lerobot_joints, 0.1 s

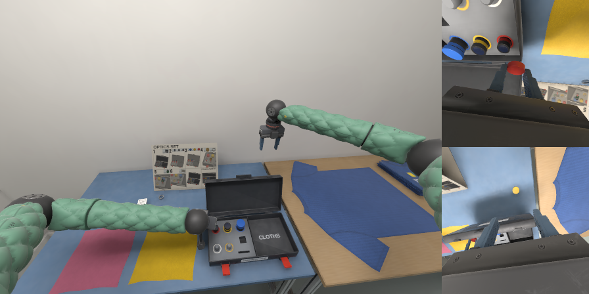R joints 84 41 -85 88 -95 90 -140, 880 -231 354, 0 0 -100, 12 -99 0, 69. L joints 60 43 -98 126 21 -74 83, 606 75 111, 53 -11 -84, 20 98 0, 33. Torso joints 857. Base. Camera 155 2 836, 83 2 -56, 2 -100 0
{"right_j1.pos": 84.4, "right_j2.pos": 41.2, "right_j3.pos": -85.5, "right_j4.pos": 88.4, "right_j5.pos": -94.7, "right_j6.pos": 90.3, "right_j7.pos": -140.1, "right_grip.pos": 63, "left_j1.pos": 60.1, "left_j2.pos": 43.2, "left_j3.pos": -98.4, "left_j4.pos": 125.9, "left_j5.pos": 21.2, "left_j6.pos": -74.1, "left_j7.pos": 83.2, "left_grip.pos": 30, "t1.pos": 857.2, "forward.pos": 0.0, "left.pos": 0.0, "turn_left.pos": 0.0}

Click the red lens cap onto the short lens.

{"right_j1.pos": 84.3, "right_j2.pos": 41.2, "right_j3.pos": -85.5, "right_j4.pos": 88.4, "right_j5.pos": -94.7, "right_j6.pos": 90.2, "right_j7.pos": -140.1, "right_grip.pos": 63, "left_j1.pos": 57.8, "left_j2.pos": 38.3, "left_j3.pos": -96.5, "left_j4.pos": 123.9, "left_j5.pos": 20.3, "left_j6.pos": -82.8, "left_j7.pos": 91.3, "left_grip.pos": 18, "t1.pos": 857.6, "forward.pos": 0.0, "left.pos": 0.0, "turn_left.pos": 0.0}
